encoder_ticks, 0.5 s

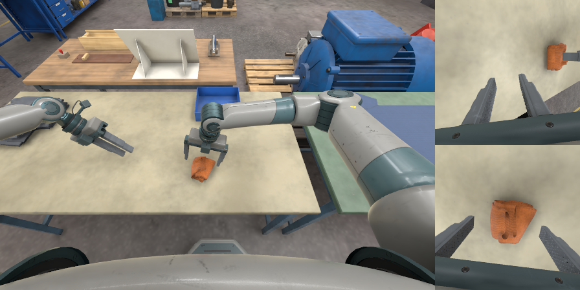R joints 73 15 -96 107 69 -74 101, 496 64 83, 2 19 -98, -14 -97 -19, 126. L joints 71 74 -90 103 112 -60 17, 508 372 130, 0 -53 -85, 0 -85 53, 44. Torso joints 790. Base. Head 0 54. Camera 128 3 705, 58 0 -81, 0 -100 0
2878,2224,959,3262,2835,1203,3199,126,2851,2888,1025,3220,3321,1368,2245,44,790,0,0,2048,2047,2666

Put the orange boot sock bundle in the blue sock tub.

2867,2143,915,3164,2845,1130,3230,126,2851,2888,1025,3222,3320,1368,2246,44,790,0,0,2048,2047,2666
